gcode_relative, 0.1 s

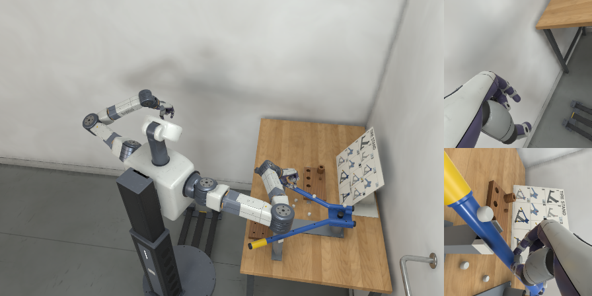R 480 -462 954, 2 -56 -83, 99 -9 8, 2, tips 11 36 123, 16 60 125, 7 45 64, -10 43 57, -22 41 52. L 438 323 1083, 0 0 -100, -99 15 0, 24, tips 15 -19 124, 15 -74 125, 6 -43 74, -10 -40 66, -21 -39 60. Base. Camera -718 -882 2425, 58 42 -70, 56 -83 -3

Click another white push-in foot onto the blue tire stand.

T1 G91 G1 X0.1 Y-0.4 Z4.4 A0.0 B0.0 C0.0 S0.0
T1 M100 (thumb) -1.6 0.3 -0.2
T2 G91 G1 X0.0 Y0.0 Z0.0 A0.0 B0.0 C0.0 S24.3
